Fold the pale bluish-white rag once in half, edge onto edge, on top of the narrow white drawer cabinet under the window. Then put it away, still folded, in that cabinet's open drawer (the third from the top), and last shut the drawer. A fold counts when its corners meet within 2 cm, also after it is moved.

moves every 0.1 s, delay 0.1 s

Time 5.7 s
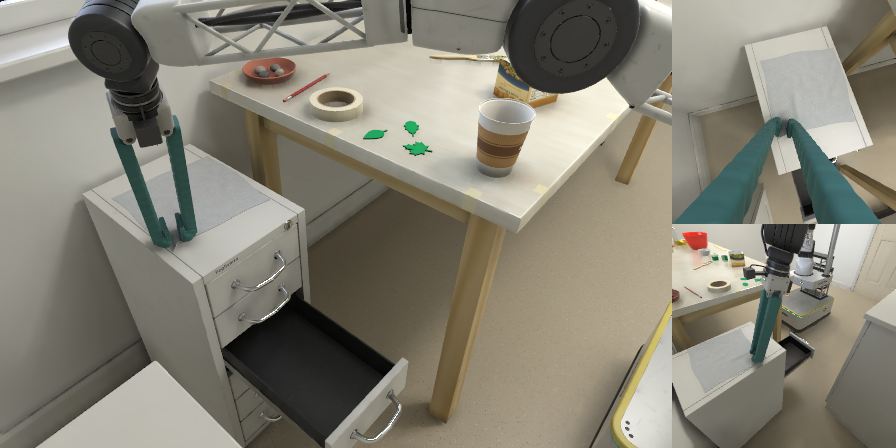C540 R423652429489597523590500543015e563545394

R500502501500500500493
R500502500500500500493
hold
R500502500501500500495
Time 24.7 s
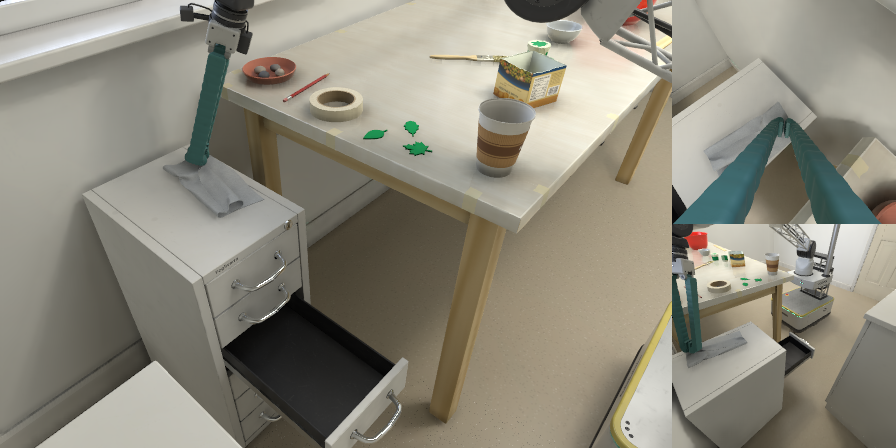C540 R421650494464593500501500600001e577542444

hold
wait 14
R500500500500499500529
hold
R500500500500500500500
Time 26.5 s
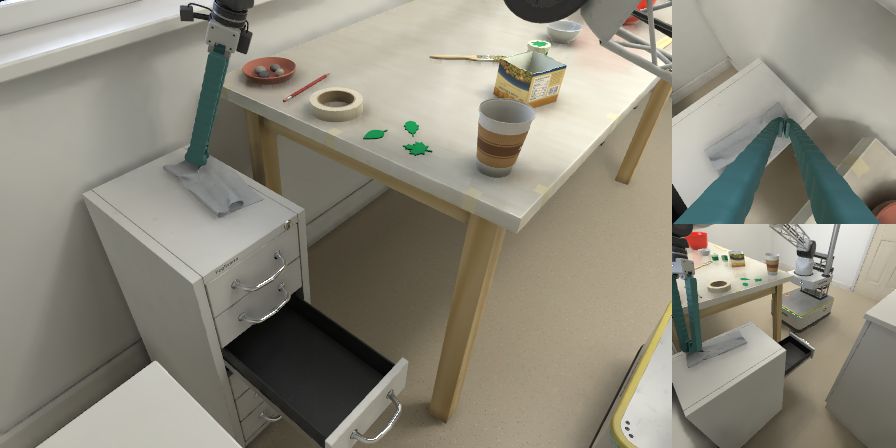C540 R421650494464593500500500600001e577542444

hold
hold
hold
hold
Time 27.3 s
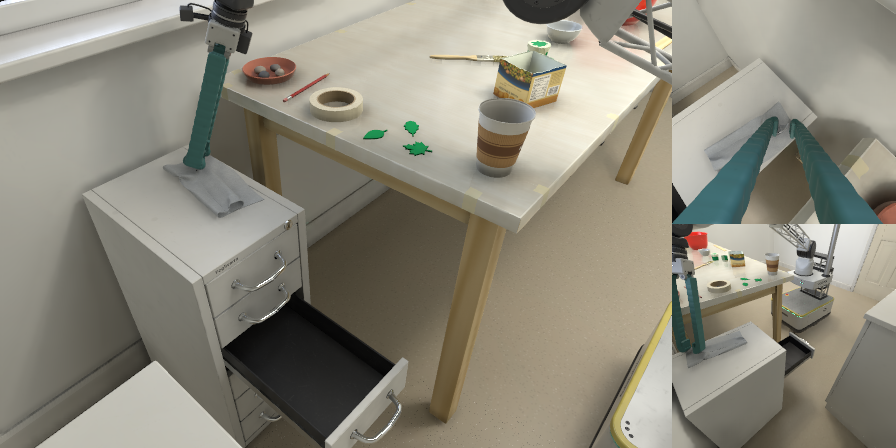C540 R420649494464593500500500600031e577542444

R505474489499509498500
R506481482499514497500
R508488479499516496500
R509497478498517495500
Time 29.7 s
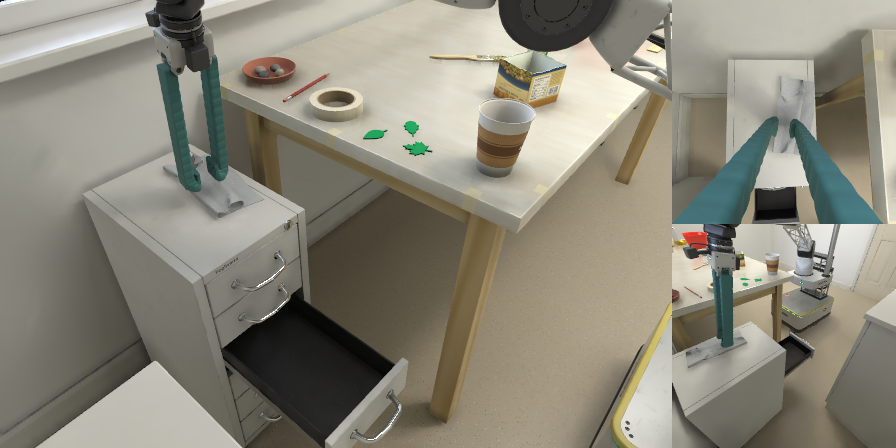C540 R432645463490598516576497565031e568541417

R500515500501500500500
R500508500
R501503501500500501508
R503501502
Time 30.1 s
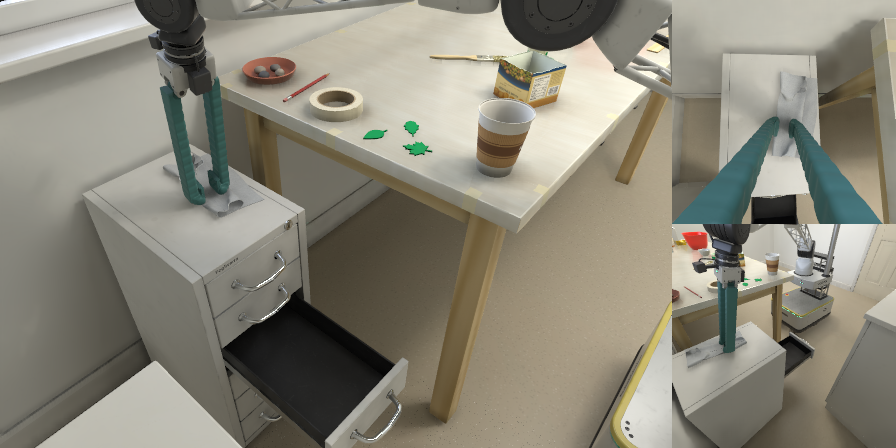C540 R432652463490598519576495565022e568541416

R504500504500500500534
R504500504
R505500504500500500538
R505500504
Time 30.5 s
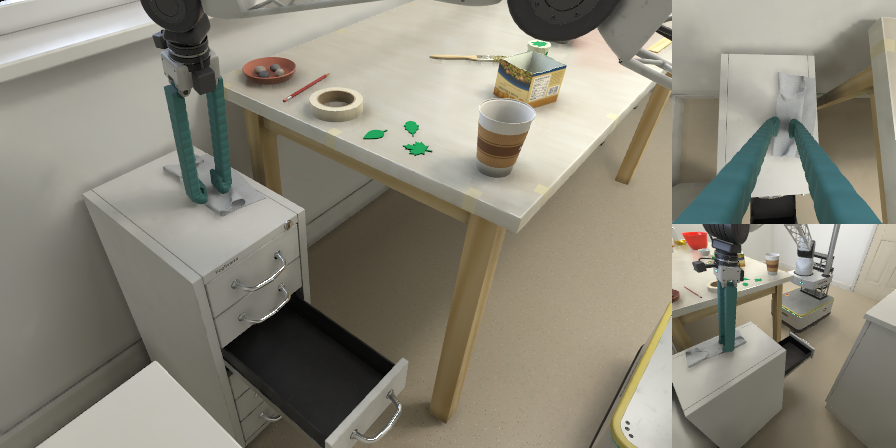C540 R433652464489598519576496565030e570538416

R505500504500500500532
R505500505
R506500505500500499525
R506500504
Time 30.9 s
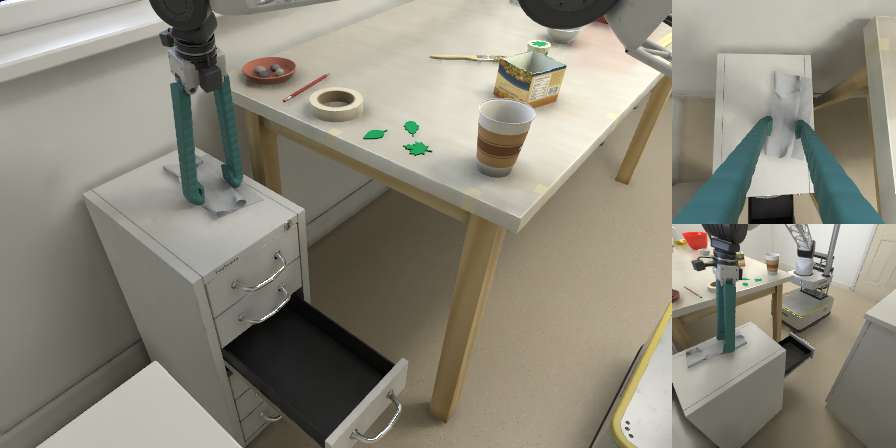C540 R436652466489598518576496565066e571535417

R505500504500500500519
R505500505
R506500505
R505500505
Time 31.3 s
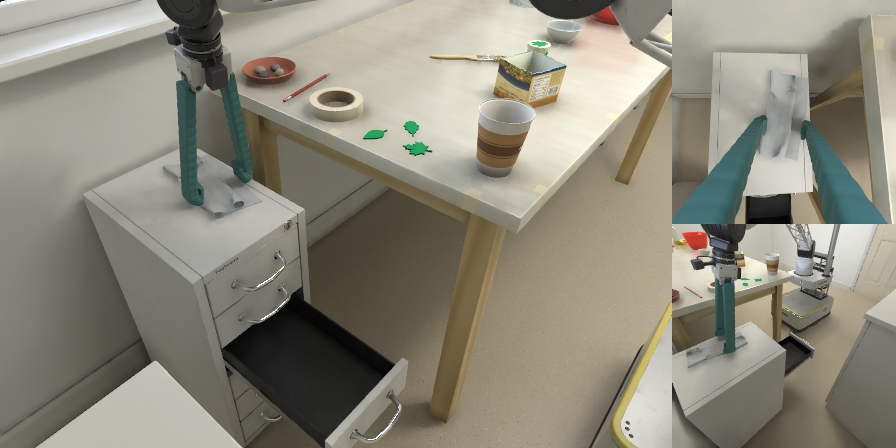C540 R438652468489598518576496565095e573532418

R505499505
R504491503
R502480502500500500492
R497473502500496500500
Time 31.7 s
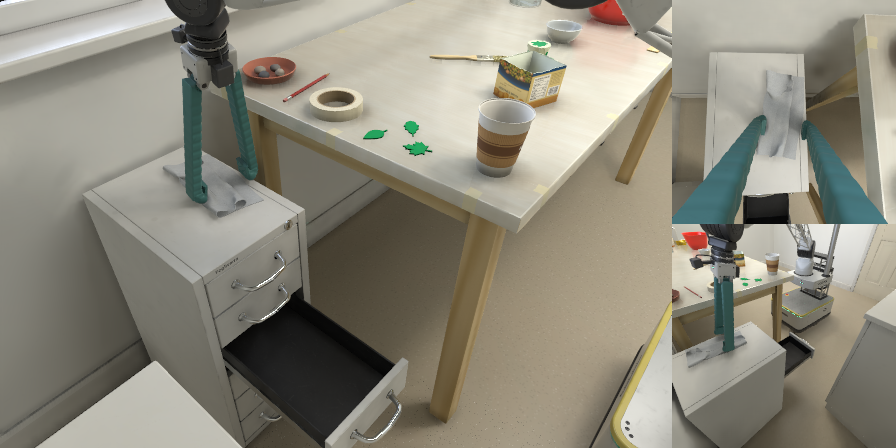C540 R440651470489598518576496565095e574529419

R492474505500491501481
R489482508501487501500
R488488510501484502472
R486496510500483503500
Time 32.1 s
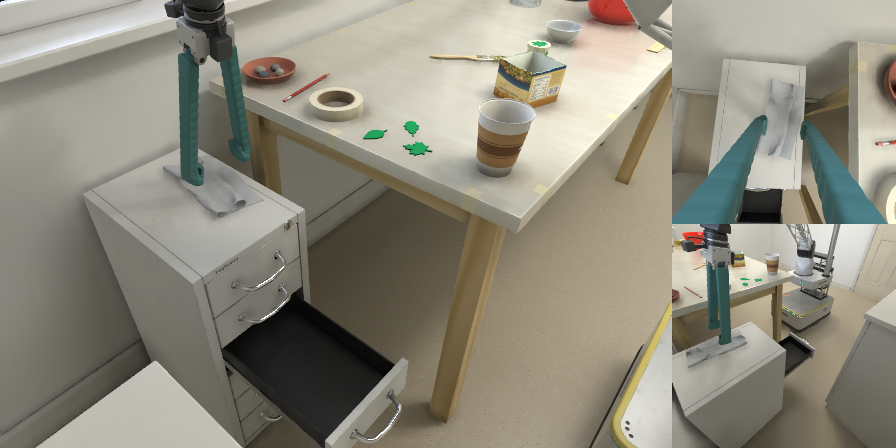C540 R437641472486598517568497573086e576528421

R486497511500483503477
R486498511500482503500
R486499510500482503484
R486497511500483503500
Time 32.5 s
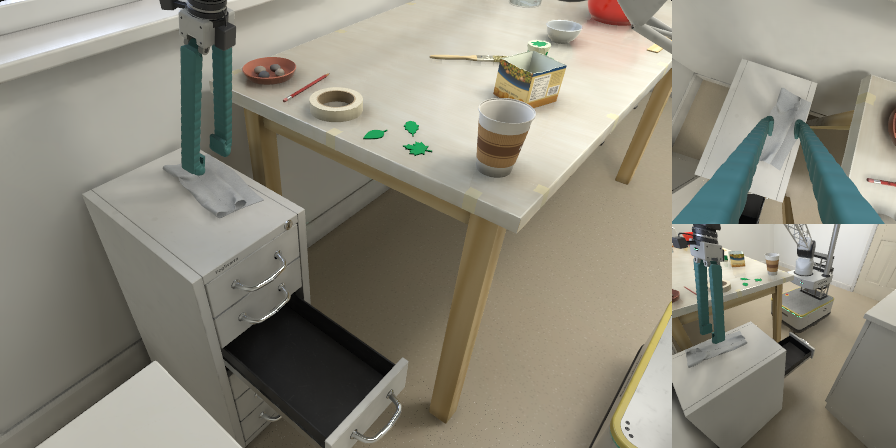C540 R431640476480597513547498588054e576530426

R486497510500483503484
R487498511500483503500
R486498511500483504485
R486499510500483503500
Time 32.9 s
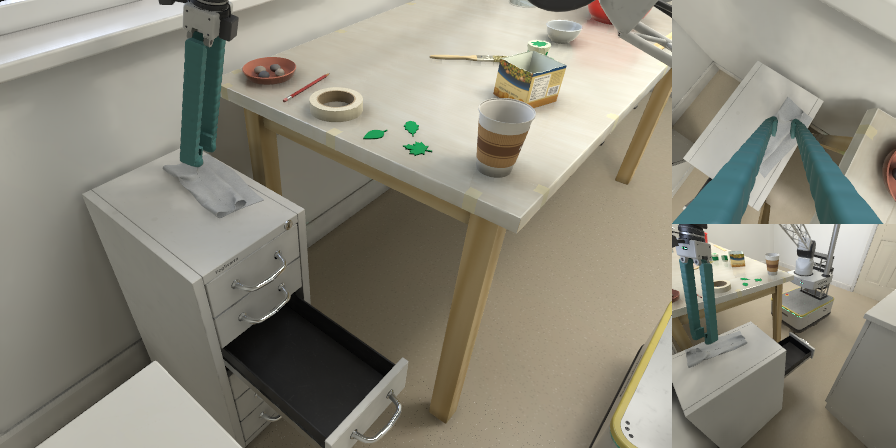C540 R426638481474596507524499597034e575535432

R488497509499484503500
R492500506499490502500
R496499503500496502500
hold
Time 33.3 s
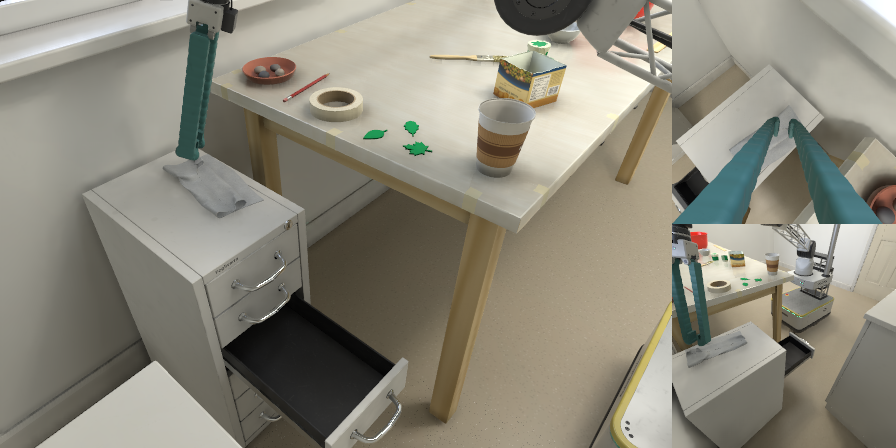C540 R421638484470595501503500600024e573545438

R500498500
hold
R503500497500500499503
R508501492500501497500
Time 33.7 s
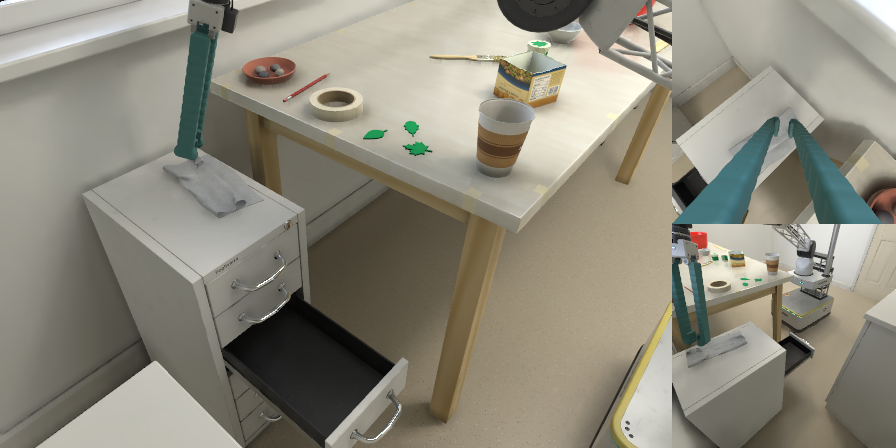C540 R421638484469595501502500600024e574543438

R516502483500501494509
R524503472499501491500
R531504464499502489511
R535504461500502487500
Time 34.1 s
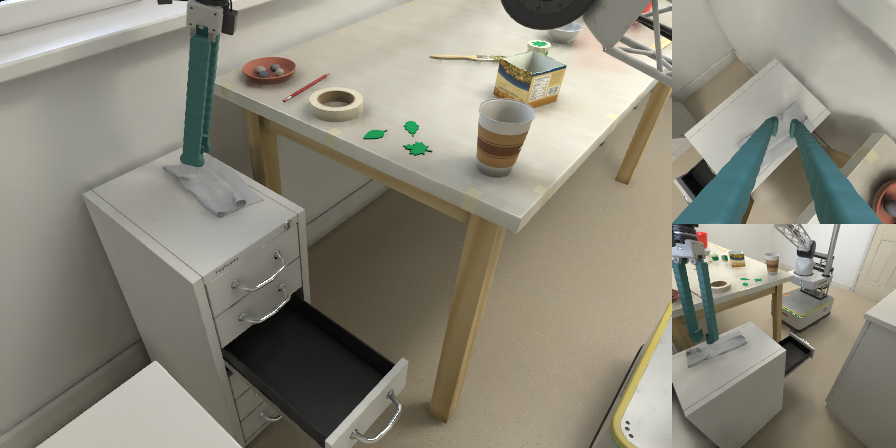C540 R426639477476597500503500600033e573541434

R535503461500502487507
R533506464499502487500
R528503470499502489503
R519502478499501492500
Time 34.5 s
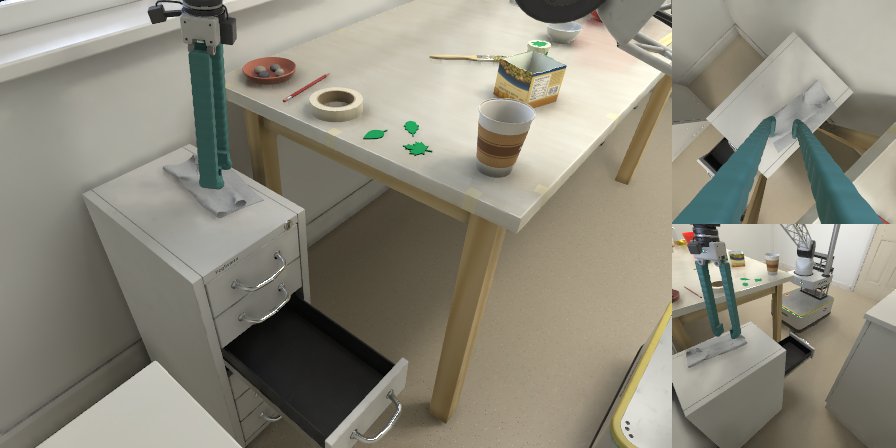C540 R440641461492600501506500600044e573536425

R511501488499500495500
R505501495499500497500
hold
hold
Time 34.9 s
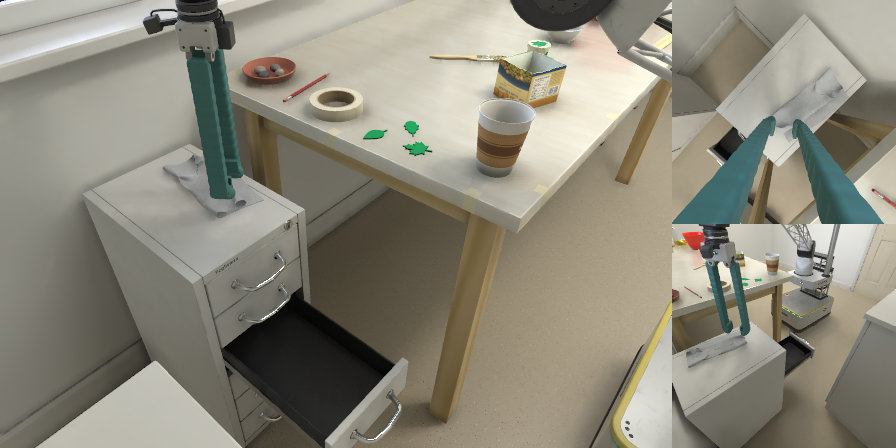C540 R446641455499600500507500600046e571538422

hold
hold
hold
hold
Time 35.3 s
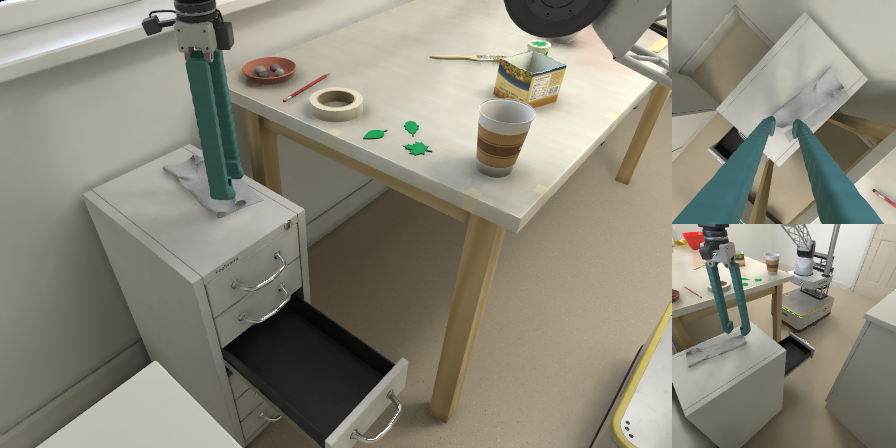C540 R446642455500600500507500600046e570539422

R501500499
hold
hold
hold
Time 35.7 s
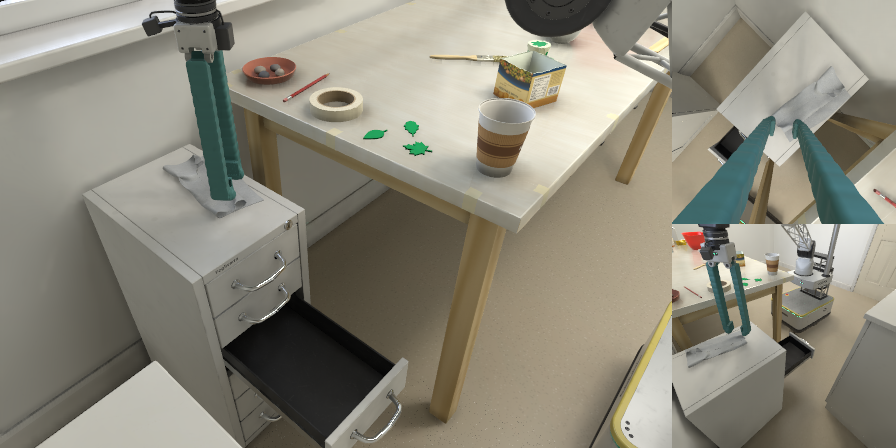C540 R446642455500600500507500600046e570539422

R501508501500500500487
R502516502500500500478
R502521503
R502519503
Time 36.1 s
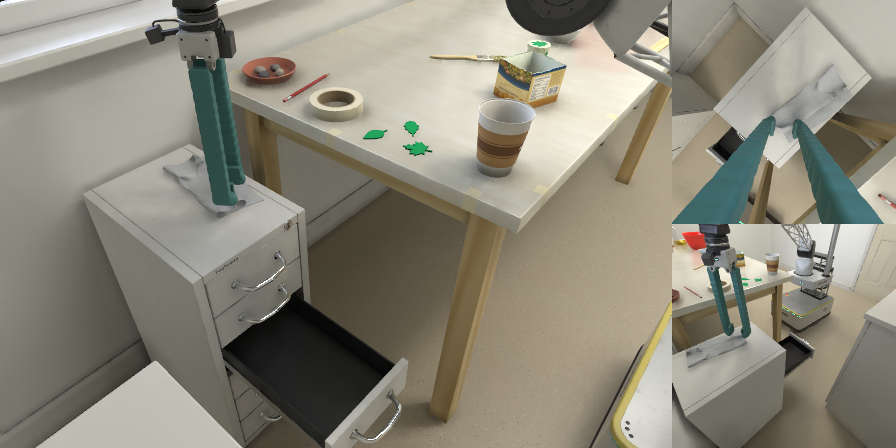C540 R446646455500600500507500600046e571539422

R501516502
R500512500
R500507500
hold
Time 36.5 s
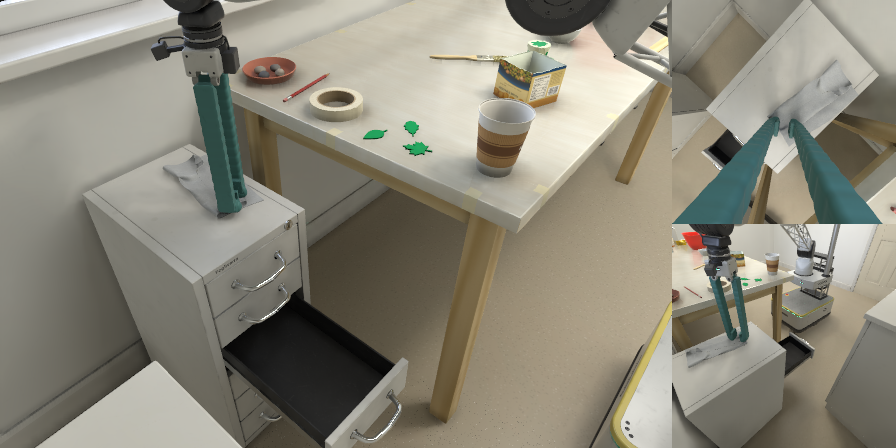C540 R447653456500600500507500600024e571539423

R500501500
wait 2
R500501500500500500490
R500501500500500500490
R500501500500500500490
hold
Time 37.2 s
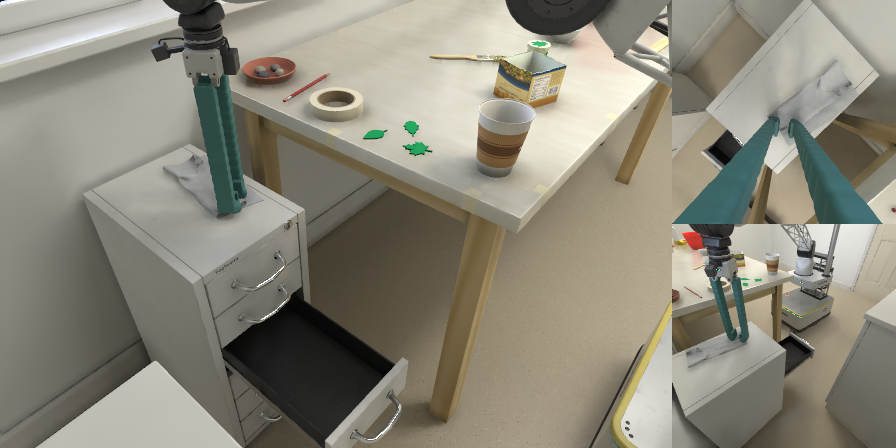C540 R447653456500600500507500600024e571539423

R501501500500500500490
R501501500500500500493
R500501500500500500493
hold
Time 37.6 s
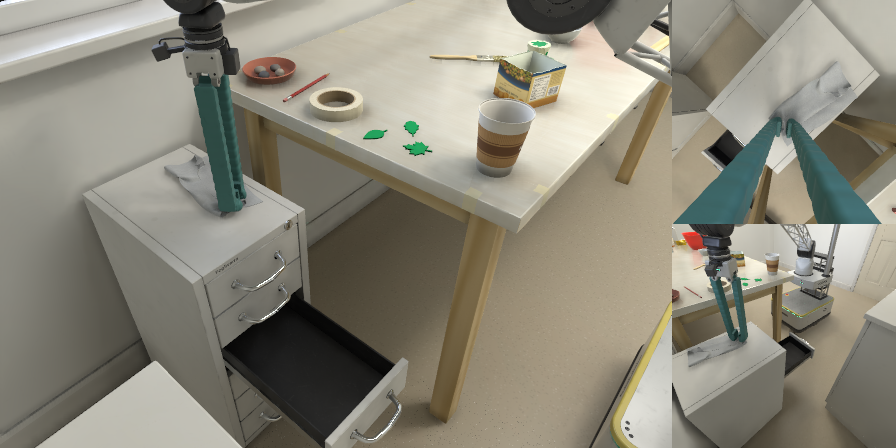C540 R447653456500600500507500600008e571538423

R500501501500500500495
hold
hold
R501501500
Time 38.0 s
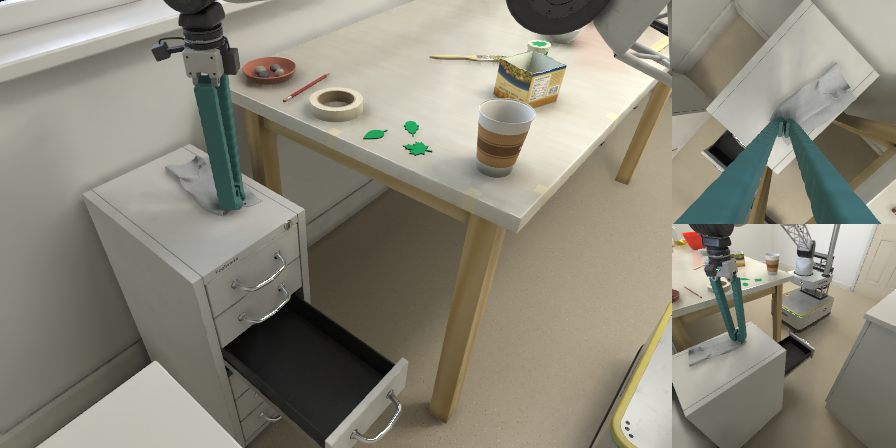C540 R446652456500600500507500600001e571539423

hold
hold
R500501501500503500500
R501498503500511500500
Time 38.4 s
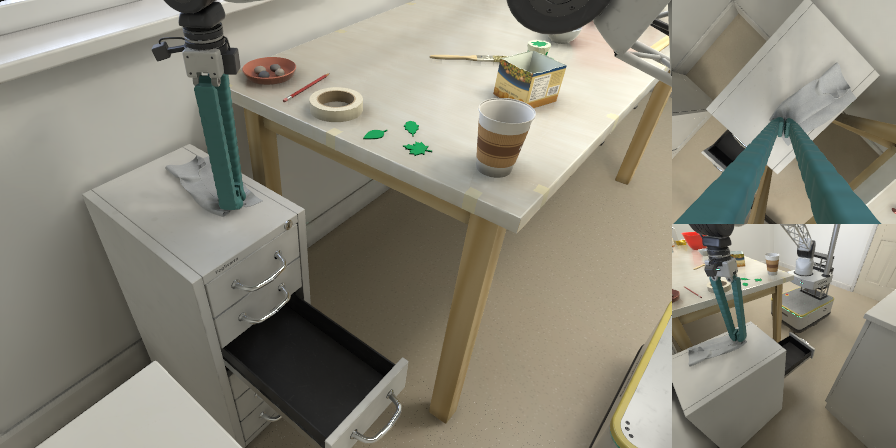C540 R447652456500600500507500600000e571538423

R502497504500517500500
R502495505500520500500
R501496505500520500500
R502496505500520500500
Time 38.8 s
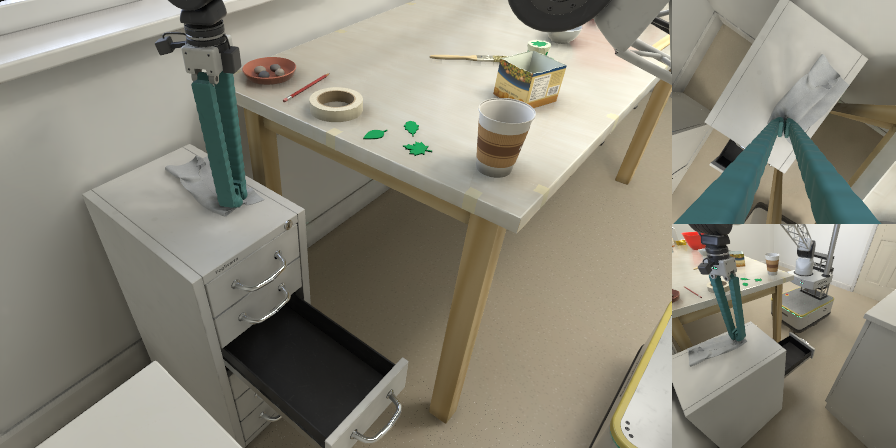C540 R447651457500600500528501596000e571538423

R502497504500520499500
R502497504500520499500
R502499504500519500500
R503497504500519500500
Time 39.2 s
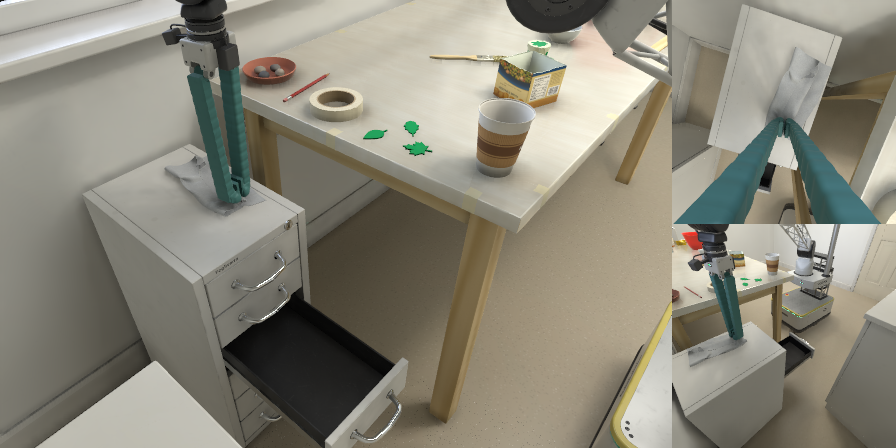C540 R448650459500600500554500584000e571539424

R503497504500517500500
hold
R501499500501503500500
hold
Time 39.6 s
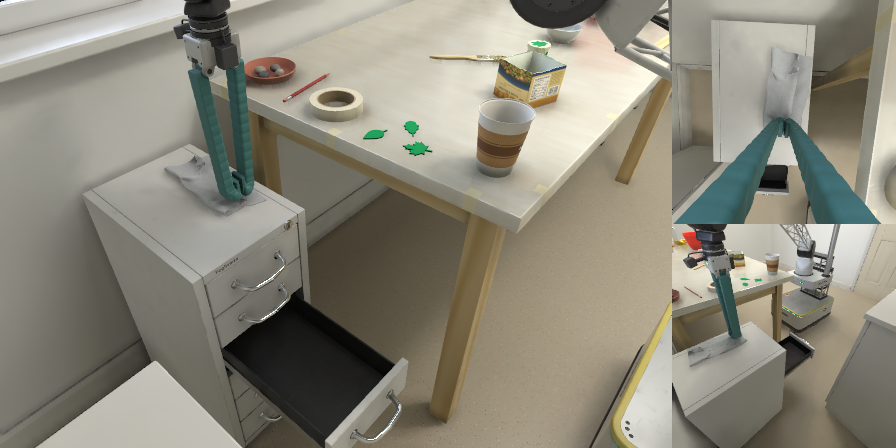C540 R449649460500600500571500570000e572537425

R500500500500500500500
hold
hold
R500499499
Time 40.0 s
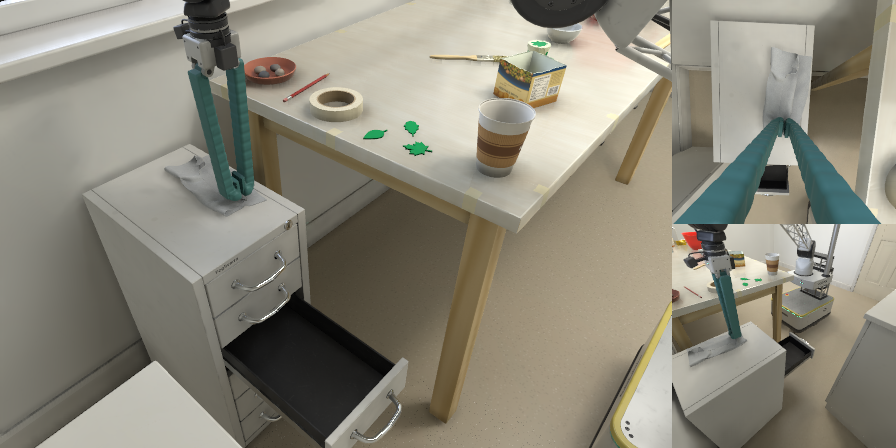C540 R449650460500600500572500570000e572537425

hold
hold
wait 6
R502500502500507500500
R503499503500514500500
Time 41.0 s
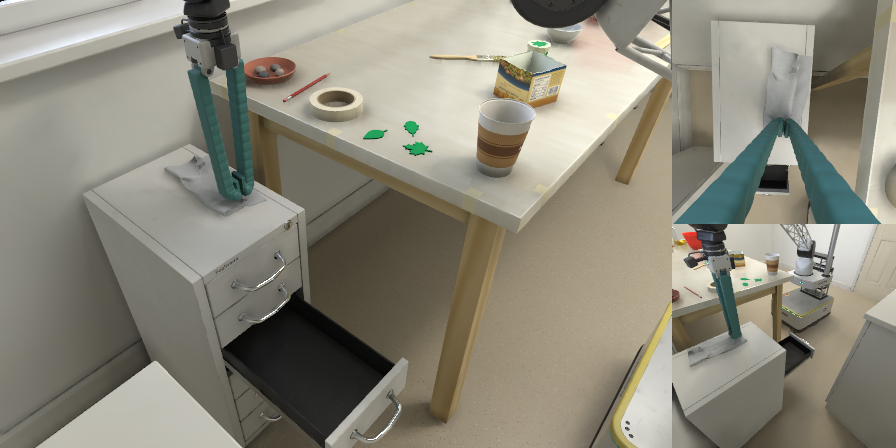C540 R449650460500600500572500570000e572537425

R504499503500517500500
R504499502500517500500
R504499502500517500500
R504499502500517500500
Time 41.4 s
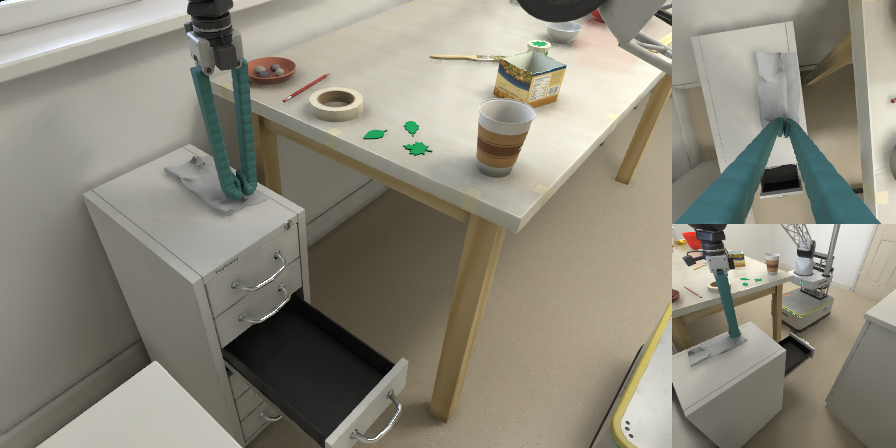C540 R450650461500600500585500552000e573535425

R504500502500517500500
R504500502500518500500
R503500502500518500500
R503501502500517500500
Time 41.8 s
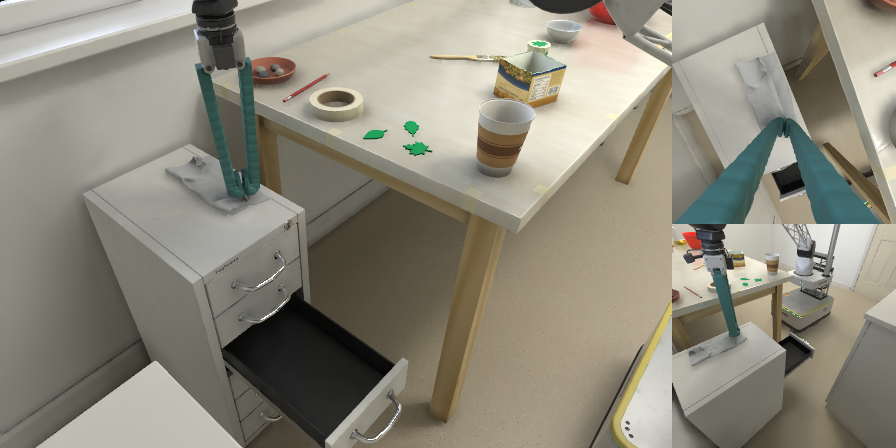C540 R452650462500600500596500529000e574533426

R504502502500517500500
R504501501500517500500
R504502501500517500500
R504503501500516500500
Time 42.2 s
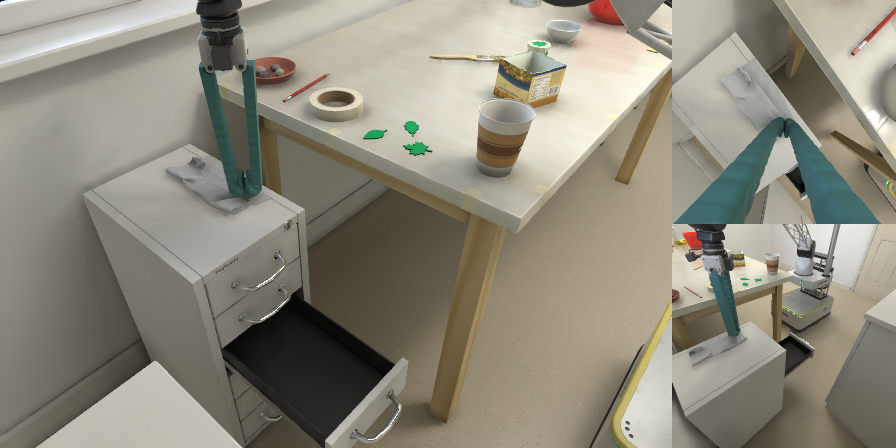C540 R453650463500600500600500504000e576531426

R503502501500510500500
hold
R500500500
hold
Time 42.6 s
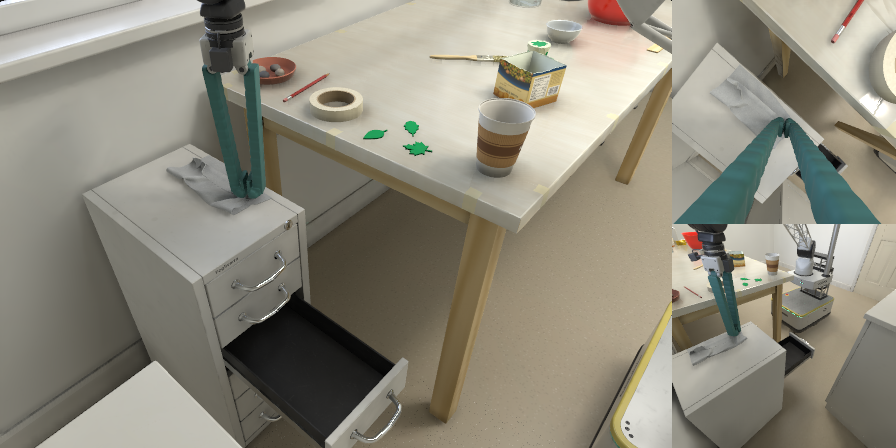C540 R454651463500600500599500489000e576530426

hold
hold
hold
R500500500500500500532
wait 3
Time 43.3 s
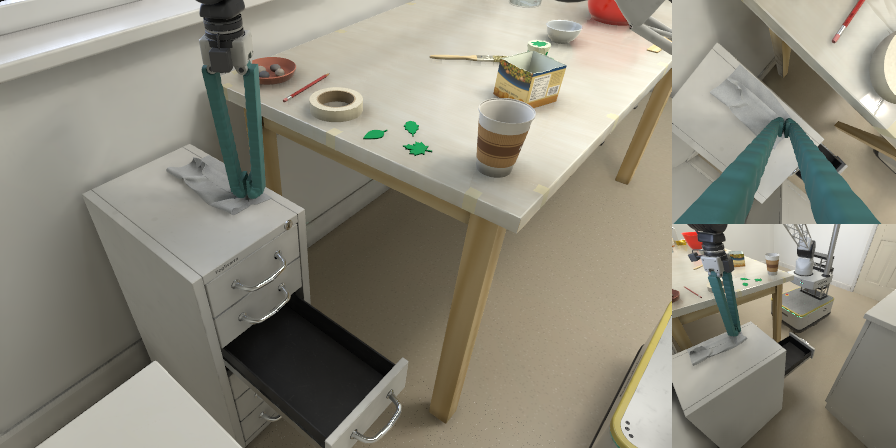C540 R454651463500600500599500489001e576530426

hold
hold
hold
hold
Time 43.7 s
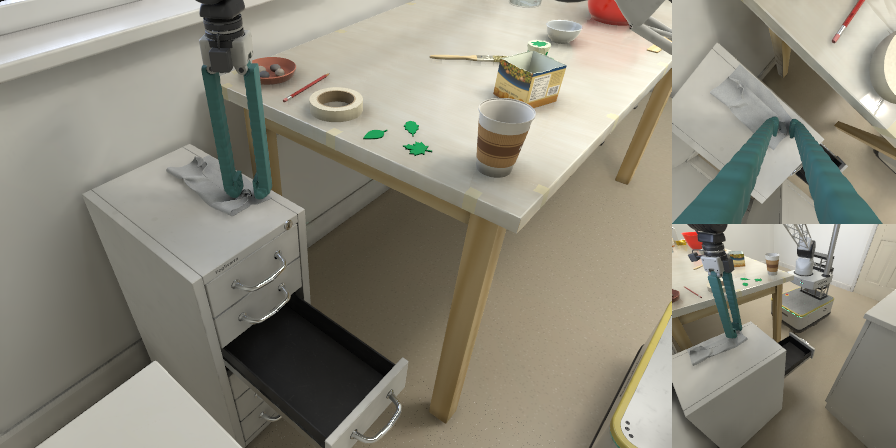C540 R454651463500600500599500489032e576530426

R500494500
R501483500
R505475500500497500497
R512473499500492500500
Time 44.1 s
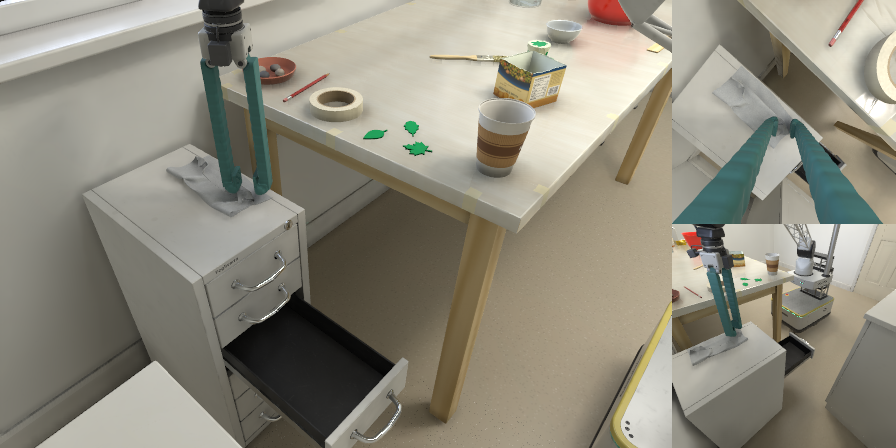C540 R454647463500600500599500490032e577529426

R518477499500488500494
R520480499500486500500
R517487499500488500500
hold
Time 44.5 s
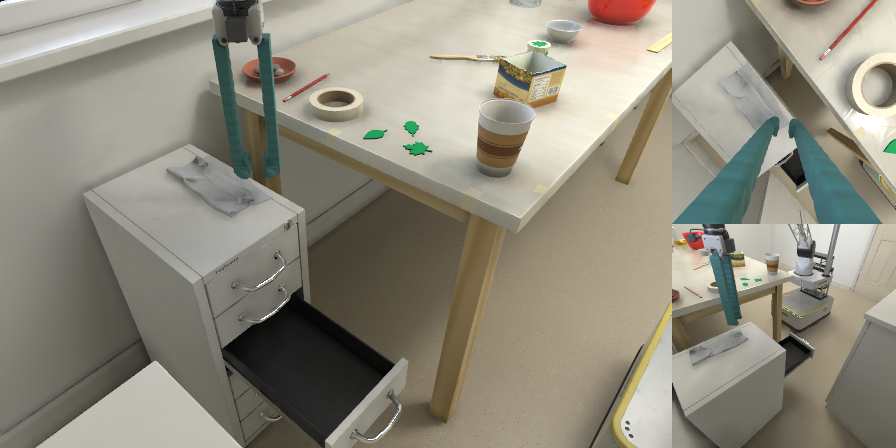C540 R461638462499600500600501507026e583517425

R503499500
hold
hold
hold
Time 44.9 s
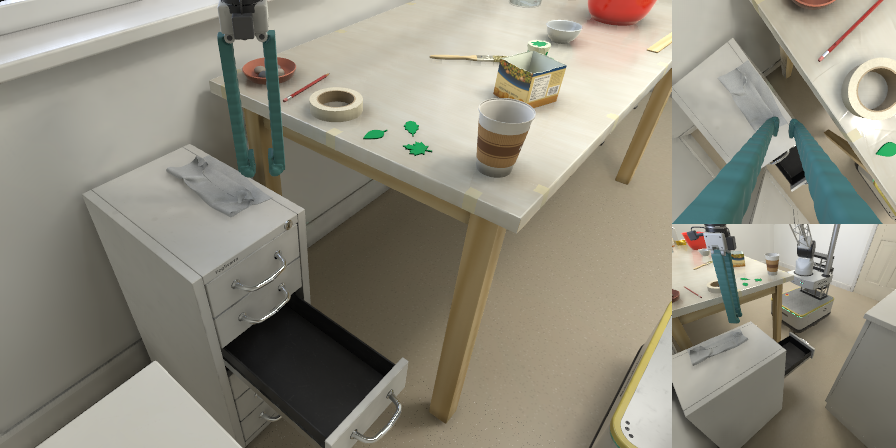C540 R463637462499600500600501510026e585514424

hold
hold
R491501503502494500500
R482503506503489501500
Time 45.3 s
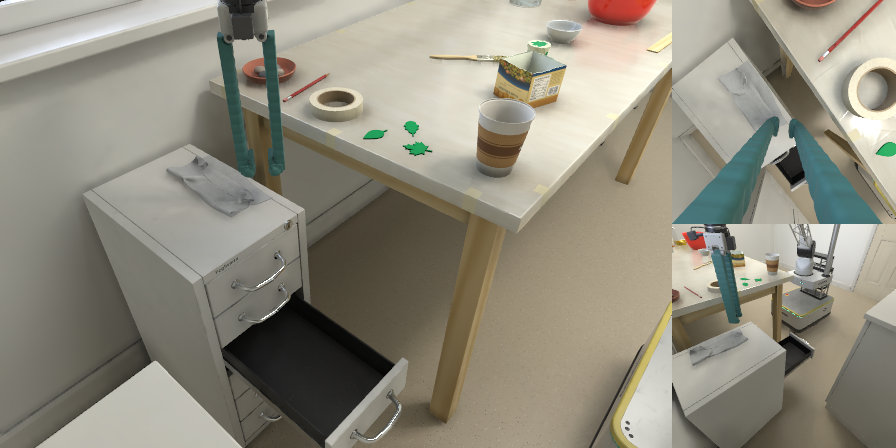C540 R462637463500600500599500510026e585515425

R476506507504485501500
R474504508505483502500
R472506507505483502500
R472505508505483503500
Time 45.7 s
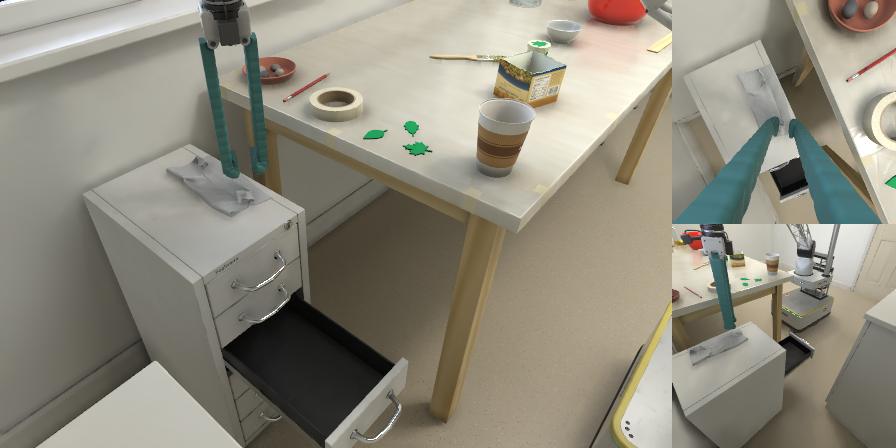C540 R452639466498600506595500532026e579524424

R472506508506483503500
R472504508506483503500
R472505508506483503500
R473506509505483503500
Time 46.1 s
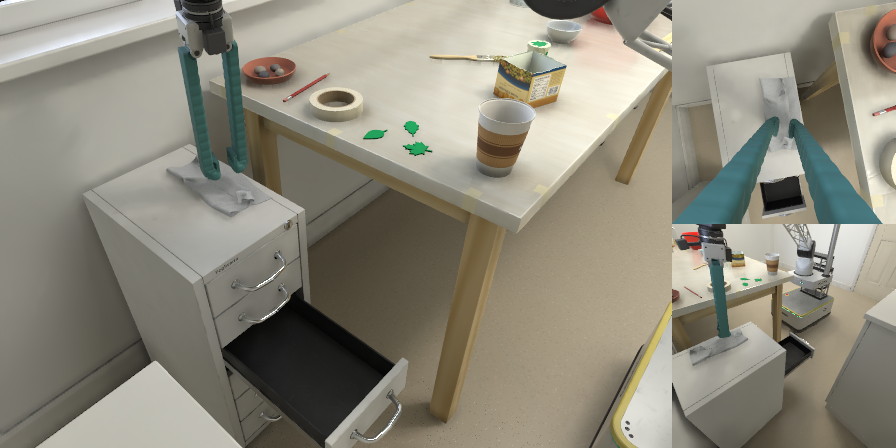C540 R441641469493599512584500555026e573534423

R474508508505484503500
R476514507504486502500
R485518504503491502500
R494521502
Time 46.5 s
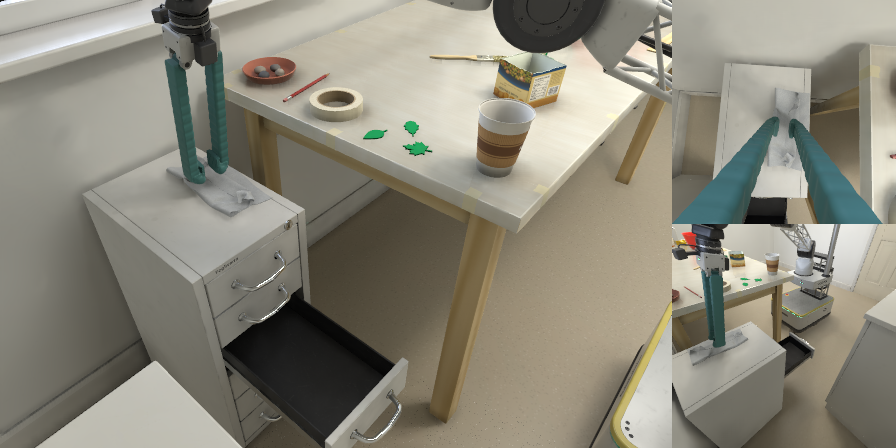C540 R430646472488598515570498572026e568544423

R499515500501499501500
R500514500500500500510
hold
R501505501500500501521
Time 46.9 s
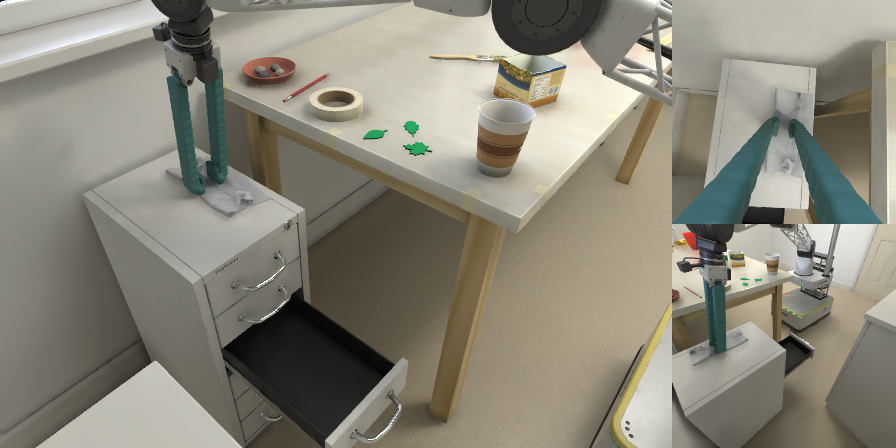C540 R430652472487598516569498573026e568545423

R503504502
R504504504
R504504504
R503504504
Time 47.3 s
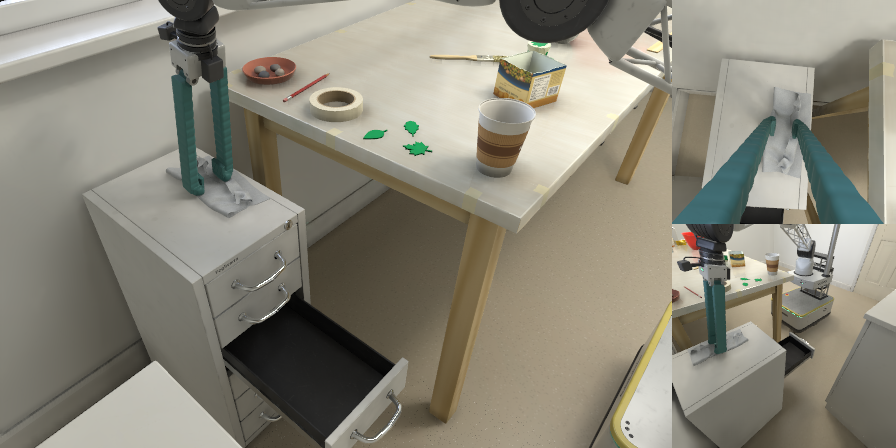C540 R431652474486598516568498573047e570541423

R503504503
hold
hold
R501504501
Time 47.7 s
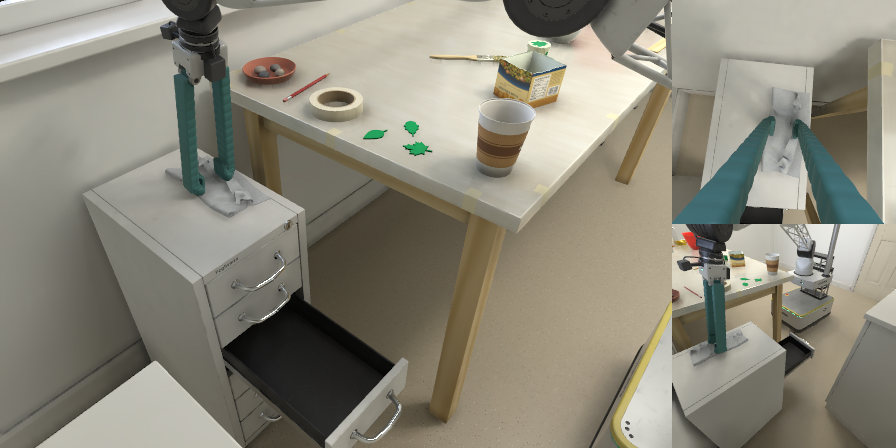C540 R431652474485598515568499573047e571540423

hold
R502504502500500499510
hold
R502504503500500500520
R503504504
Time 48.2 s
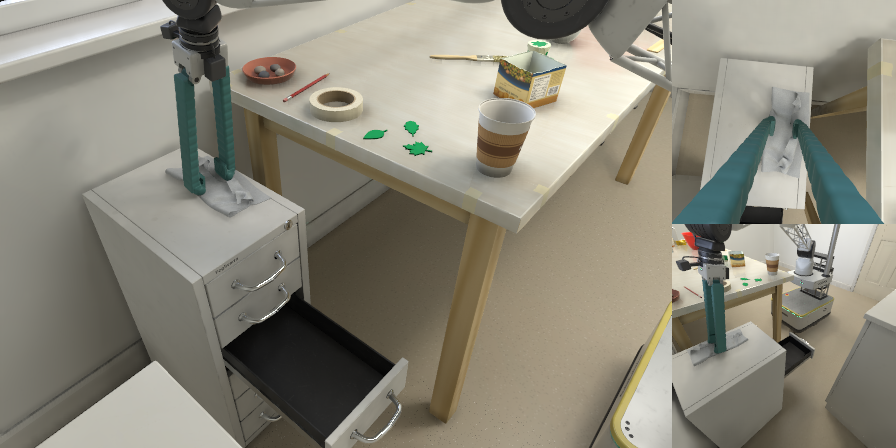C540 R432652474486598515568499573047e570541424

R505504505500500500530
R505504505
R505504506500501500525
R504504505
